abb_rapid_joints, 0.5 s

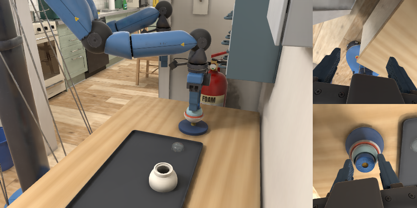R joints -2 28 66 0 -94 23, 602 -200 101, 0 0 -100, -36 -93 0, 50. L joints -11 16 96 0 -113 11, 516 129 169, 0 0 -100, 0 -100 0, 94. Torso joints 758. Base. Camera 421 -995 473, 5 91 -42, 100 -6 0
T_ROB_R: MoveAbsJ [-1.6,28.1,65.9,0.1,-94.1,22.7], vmax, fine, tool0;
T_ROB_R: g_MoveTo 50.2;
T_ROB_L: MoveAbsJ [-11.3,16.3,96.4,0.0,-112.7,11.3], vmax, fine, tool0;
T_ROB_L: g_MoveTo 94.0;
Set_torso [758.1];
Set_base [0.0,0.0,0.0];

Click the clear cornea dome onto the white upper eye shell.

T_ROB_R: MoveAbsJ [-0.3,26.9,74.0,0.2,-101.0,21.3], vmax, fine, tool0;
T_ROB_R: g_MoveTo 64.2;
T_ROB_L: MoveAbsJ [-11.3,16.3,96.5,0.0,-112.7,11.3], vmax, fine, tool0;
